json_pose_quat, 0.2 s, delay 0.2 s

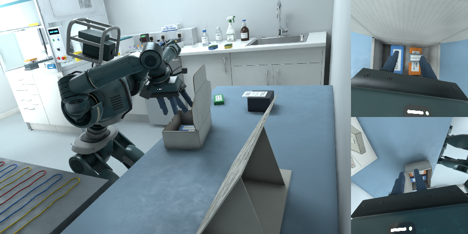R 528 -319 228, -1 31 -95, -100 -6 -1, 25. L 493 -65 141, 53 -5 -84, -9 -100 0, 56. Base. Camera 897 -1090 546, -39 84 -37, 92 36 -15
{"right": {"position": [0.528, -0.319, 0.228], "rotation": [0.110, -0.718, 0.678, 0.110], "gripper": 0.025}, "left": {"position": [0.493, -0.065, 0.141], "rotation": [0.012, 0.959, -0.043, 0.279], "gripper": 0.056}, "base": [0.000, 0.000, 0.000]}

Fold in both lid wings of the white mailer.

{"right": {"position": [0.528, -0.318, 0.228], "rotation": [0.110, -0.718, 0.678, 0.109]}, "left": {"position": [0.492, 0.033, 0.187], "rotation": [0.096, 0.907, -0.297, 0.282], "gripper": 0.026}}
